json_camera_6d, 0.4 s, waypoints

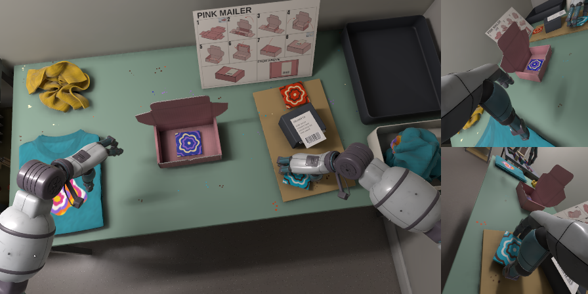R 263 91 1316, -1 29 96, -96 -28 7, 85, tips 21 2 153, 30 108 154, 6 108 154. L -360 65 1188, 0 30 95, -53 81 -26, 119, tips 22 14 152, 30 -130 153, 5 -130 155. Base. Camera 2106, 0 -30 -95
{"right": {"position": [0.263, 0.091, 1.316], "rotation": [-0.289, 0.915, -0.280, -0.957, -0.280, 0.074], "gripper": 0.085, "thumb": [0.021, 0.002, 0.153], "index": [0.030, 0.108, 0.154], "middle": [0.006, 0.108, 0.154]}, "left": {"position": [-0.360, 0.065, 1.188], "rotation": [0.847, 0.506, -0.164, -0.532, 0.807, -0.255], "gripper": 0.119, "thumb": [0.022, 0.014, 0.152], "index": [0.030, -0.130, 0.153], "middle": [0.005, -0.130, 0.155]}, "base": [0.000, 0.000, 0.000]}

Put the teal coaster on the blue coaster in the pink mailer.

{"right": {"position": [0.260, 0.068, 1.245], "rotation": [-0.289, 0.915, -0.280, -0.957, -0.280, 0.074], "gripper": 0.071, "thumb": [0.022, 0.015, 0.153], "index": [0.030, 0.100, 0.154], "middle": [0.006, 0.104, 0.154]}, "left": {"position": [-0.360, 0.065, 1.188], "rotation": [0.847, 0.506, -0.164, -0.532, 0.807, -0.256], "gripper": 0.119, "thumb": [0.022, 0.014, 0.152], "index": [0.030, -0.129, 0.154], "middle": [0.005, -0.130, 0.155]}, "base": [0.000, 0.000, 0.000]}
